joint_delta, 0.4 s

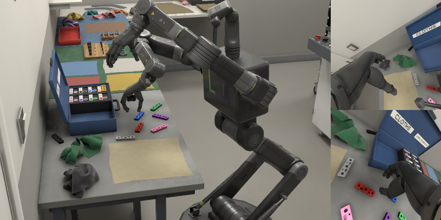R joints 114 50 -105 134 65 -99 117, 410 -216 935, 0 0 -100, 82 -58 0, 37, tips 15 21 125, 24 72 125, 7 74 126, -10 40 66, -21 39 59. L joints 133 1 -83 66 87 -97 65, 499 -74 1227, 0 0 -100, -100 0 0, 96, tips 15 12 123, 21 -106 124, 4 -106 125, -13 -107 122, -28 -104 102. Torso joints 232. Base. Camera 1084 1467 1808, -40 -80 -44, -89 45 -1

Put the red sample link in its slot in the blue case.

R469428488490498481593502t500500500i500502500m500501500r500500501l500500501 L499500500501500501501500
